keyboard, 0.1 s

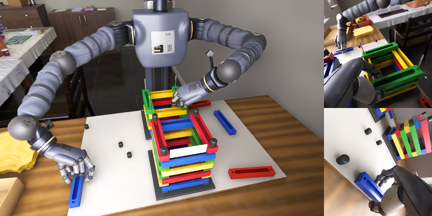R -274 536 328, 8 91 -40, 98 0 19, 41, tips 15 18 125, 24 74 125, 7 75 126, -10 40 66, -22 39 59. L 80 418 587, -10 90 43, 98 1 22, 23, tips 15 -28 124, 24 -65 125, 7 -66 125, -10 -43 55, -22 -41 51. Base. Camera 564, 0 61 79, 100 0 0

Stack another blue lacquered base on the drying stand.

R> x5 thumb 0 5 0 index 0 -5 0 middle 0 -5 -1 L> x15 thumb 0 4 2 index 0 -2 1 middle 0 -2 1
